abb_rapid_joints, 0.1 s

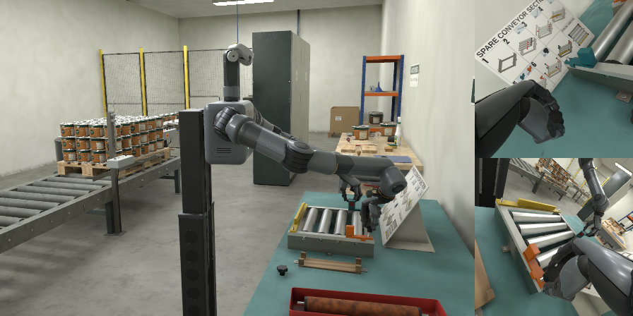R joints 59 39 -59 60 109 -79 -89, 605 -155 134, 0 0 -100, -37 93 0, 30, tips 16 22 124, 26 69 125, 6 69 125, -14 43 57. L joints 23 65 -44 91 70 -36 -6, 590 344 81, -1 0 -100, -88 48 1, 28, tips 17 -23 124, 25 -66 124, 6 -69 125, -13 -41 58. Torso joints 810. Base. Camera 354 -1618 666, -17 97 -19, 99 17 -1
T_ROB_R: MoveAbsJ [58.9,39.1,-58.5,60.3,108.6,-79.2,-88.7], vmax, fine, tool0;
T_ROB_R: g_MoveTo 30.2;
T_ROB_R: Set_thumb [16.4,22.3,123.6];
T_ROB_R: Set_index [25.5,69.0,125.2];
T_ROB_R: Set_middle [5.6,69.0,124.8];
T_ROB_R: Set_ring [-13.6,43.0,56.5];
T_ROB_L: MoveAbsJ [23.1,64.5,-43.7,91.1,69.9,-35.5,-5.7], vmax, fine, tool0;
T_ROB_L: g_MoveTo 28.2;
T_ROB_L: Set_thumb [17.3,-22.6,123.6];
T_ROB_L: Set_index [25.2,-65.7,124.5];
T_ROB_L: Set_middle [5.6,-68.8,124.7];
T_ROB_L: Set_ring [-13.4,-41.1,57.7];
Set_torso [809.9];
Set_base [0.0,0.0,0.0];

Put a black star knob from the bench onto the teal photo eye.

T_ROB_R: MoveAbsJ [58.8,39.2,-58.5,60.3,108.6,-79.1,-88.7], vmax, fine, tool0;
T_ROB_R: g_MoveTo 16.0;
T_ROB_R: Set_thumb [17.4,29.2,122.6];
T_ROB_R: Set_index [25.5,63.7,123.8];
T_ROB_R: Set_middle [5.6,65.5,123.4];
T_ROB_R: Set_ring [-13.4,42.8,57.0];
T_ROB_L: MoveAbsJ [19.0,57.1,-38.0,96.4,41.9,-44.3,26.3], vmax, fine, tool0;
T_ROB_L: g_MoveTo 13.8;
T_ROB_L: Set_thumb [17.3,-25.4,123.0];
T_ROB_L: Set_index [25.2,-66.2,123.9];
T_ROB_L: Set_middle [5.6,-65.3,123.7];
T_ROB_L: Set_ring [-13.4,-41.6,59.2];
